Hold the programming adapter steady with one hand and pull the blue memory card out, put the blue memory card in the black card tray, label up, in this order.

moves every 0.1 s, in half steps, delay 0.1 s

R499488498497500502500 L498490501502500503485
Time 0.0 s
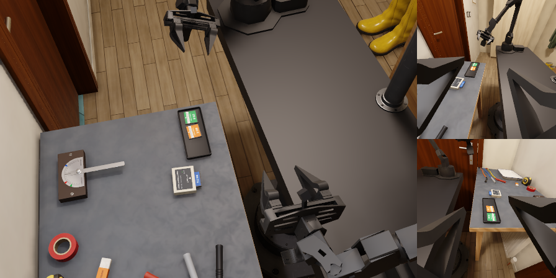C557 R485706454511514402407467485066 L531684353471521593595521525066

R496488491498498501500 L493498505502496499500
R497490478502494499500 L487508514504492492500
R496492462505488494500 L477526526507484483500
R497492446510482493500 L467542537509478474500
R496496437513480491500 L460552544506472469500
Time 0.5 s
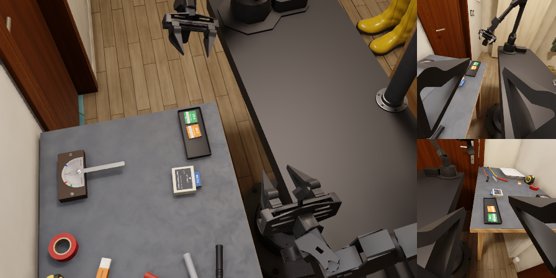C557 R485706450516517403406472479066 L528688356466521592594514532051

R492498432518478490500 L455556548503468466500
R493500430519480492500 L452558547499466467500
R493502427523480494500 L450556547498464470500
R495504426524482496500 L449552545495464472500
R494504424524484496500 L449550542495462472500
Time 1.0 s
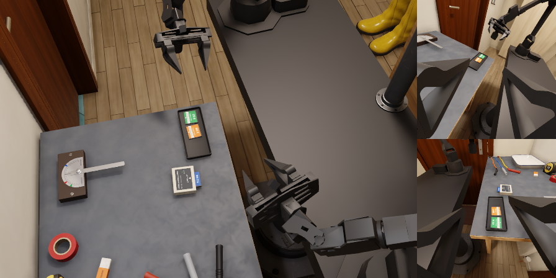C557 R484709437531530410408485464066 L519700365452531582585494552051

R494506424525486497500 L451548541492462471500
R493506422526488499500 L450542540490462475500
R494508421527490501500 L448538538490462478500
R493508420528494502500 L451536534488462479500
R492510418528498505500 L452534533488460479500
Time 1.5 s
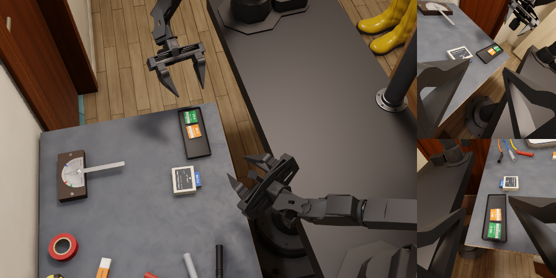C557 R483713425538544419410497456066 L511711372442546567569485571051

R492510418528502505500 L455532533486460480500
R492512418527506508500 L459532533486460483500
R492512421526508509500 L461528532486458487500
R491512424524512510500 L460526530487456492500
R492514428521514510500 L459520528487456495500
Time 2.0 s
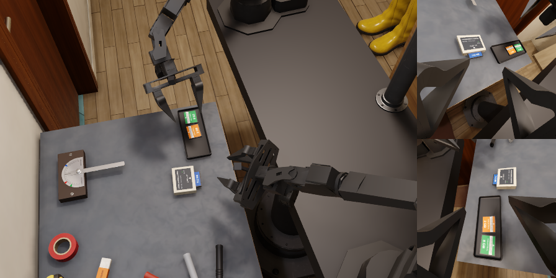C557 R482719410535562430409507460066 L504721377435562543543484589051

R491514431520516511500 L460518527486458497500
R492514432518518512500 L467516525488456496500
R493510434515520511500 L468514524491454497500
R495508436514522513500 L471512525491454497500
R496506442511522512500 L474510523492458498500
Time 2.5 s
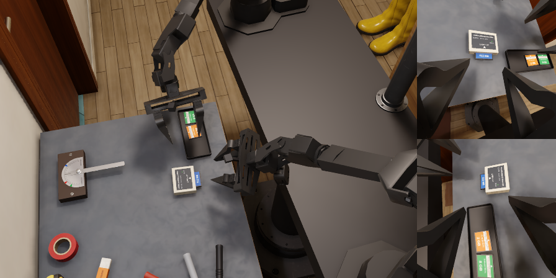C557 R480727398523576439403510476066 L498729380429569511510495599051

R498504448508520512500 L479506519494464499500
R497498456502516511500 L483502514496472501500
R495490465500510507500 L485496513499480503500
R495484475497506507500 L487490514501486504500
R495478482496504505500
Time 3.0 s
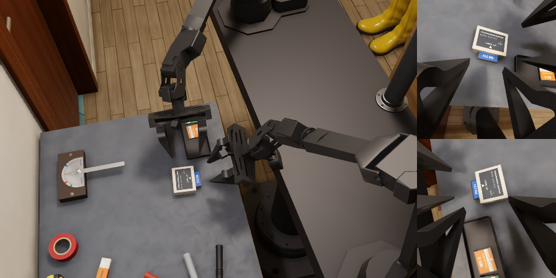C557 R480732391513581442401507487066 L495733381429571494491500600051

hold
L494484512504500502500
hold
hold
R500474486
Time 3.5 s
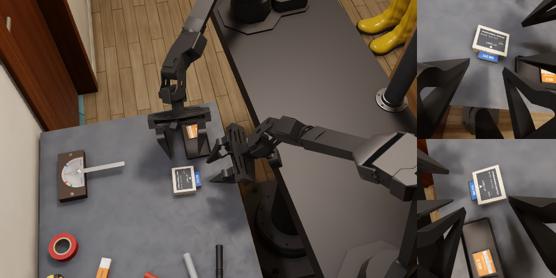C557 R479732391512581443401506488066 L495733382430571492490500599051

R493480486 L492488510
R486488483493502505500 L491498508502502503500
R487502477 L487506506501500504500
R490514471492500506500 L484512501
R494518470 L478512503502500506500
R498514470 L473510504
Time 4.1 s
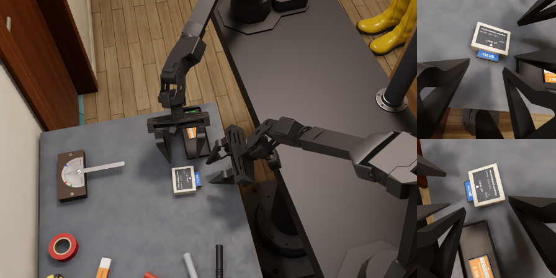C557 R478737389511581443401505489066 L495736382430570492490501599051

R501504473 L473506504503500505500
R503494476 L475502505
R504484481 L477496506
L480492506
R501474484
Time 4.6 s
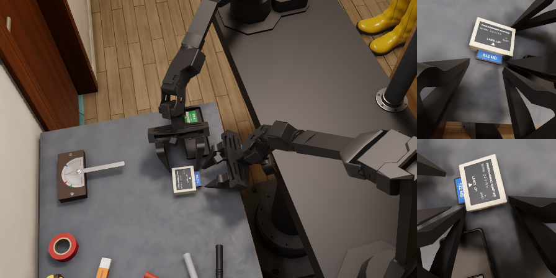C557 R478742387511581442401505489066 L492740382429570492490501599051

L486484507
hold
R501474484494500502479
hold
hold
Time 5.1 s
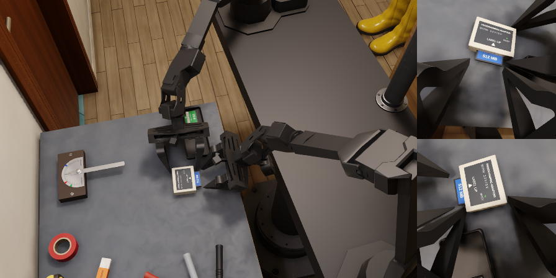C557 R478742387511581442401505489055 L492741382429570492490501600051

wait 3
R503498498500500500500 L480486506
R505520507506500498500 L472490505
R506538515509500496500 L469490504503502505500
R509554520514498495500 L471488503
R509556523
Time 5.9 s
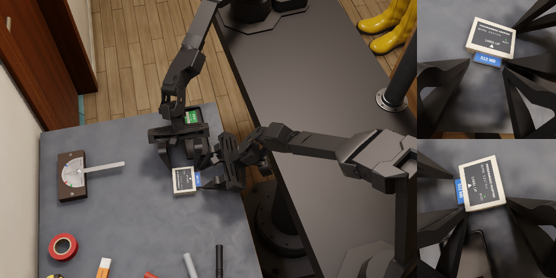C557 R478743387510581442401505489055 L490742382429570492490501600051

R509558523 L483484507
hold
hold
L487482506503502505479
hold
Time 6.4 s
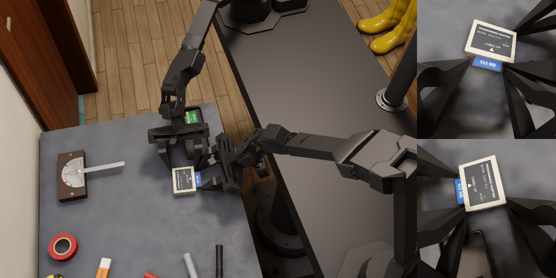C557 R478743387511581442401505489055 L489742381429570493491501600042

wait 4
R490568531515502494500 L502482513504504502500
R474578540518506495500 L516482520504506502500
R460580544518510495500 L527486528503508501500
R448578548517512496500 L538490534503510501500
R444576549 L546492539503510498500
R439576549 L554494543503512498500
L554494543
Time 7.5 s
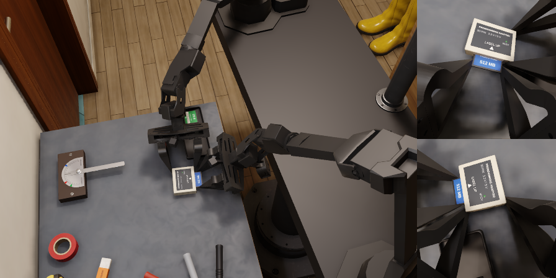C557 R478743387511581442401505489055 L491742382429570493491501600042

L546492539
R439576549517512496500 L536488531504508502500
R442576550 L529482521502504503500
R452578547517510496500 L524474513503502505500
R464580547518508495500 L516466506503500505500
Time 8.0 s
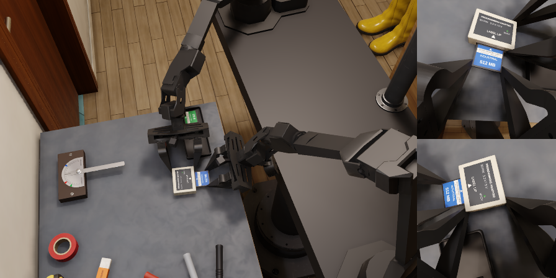C557 R478743387511581442401505489055 L495742383429570494492501600042

R467582544 L506466498
hold
L497472499
R467582544518506495500
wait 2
R476550531512504496500
R484520519506502498500
R491498508500502500500
R494480499497500502510
